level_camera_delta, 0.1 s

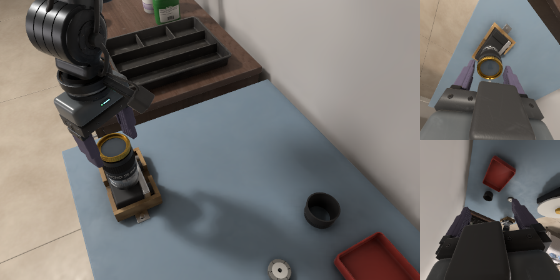R 309 334 94, -18 85 50, -48 37 -80, 94. L -170 408 345, 0 100 0, 59 0 80, 66. Base. Camera 552, -1 76 65, 100 1 0

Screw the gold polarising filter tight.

R500500500 L500500500500445500500 B500500500
